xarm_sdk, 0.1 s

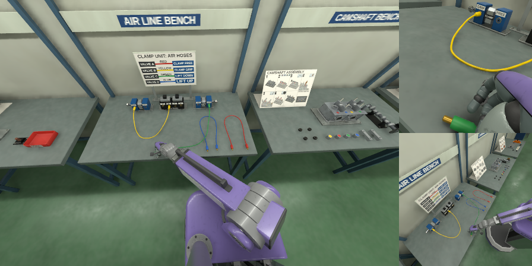R 453 451 11, -13 42 -90, 96 30 0, 13, tips 18 25 104, 17 70 105, 6 36 87, -9 32 78, -18 33 70. Base. Camera 27 169 855, 57 -3 -82, -5 -100 0
arm.set_servo_cartesian([452.7, 451.0, 10.7, 180.0, -26.4, 107.3])
arm.set_gripper_position(118)
arm.move_thumb(17.5, 25.1, 104.5)
arm.move_index(17.2, 70.1, 105.3)
arm.move_middle(6.4, 36.0, 86.8)
arm.move_ring(-8.7, 31.5, 78.4)
arm.move_little(-18.4, 32.7, 70.1)
base.move(0.0, 0.0, 0.0)

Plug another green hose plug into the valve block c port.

arm.set_servo_cartesian([451.9, 451.9, -1.2, 180.1, -26.3, 107.1])
arm.set_gripper_position(55)
arm.move_thumb(17.5, 29.8, 104.5)
arm.move_index(18.1, 65.3, 105.3)
arm.move_middle(6.3, 36.1, 87.0)
arm.move_ring(-8.7, 31.2, 78.3)
arm.move_little(-18.1, 32.9, 70.5)
base.move(0.1, 0.0, 0.0)
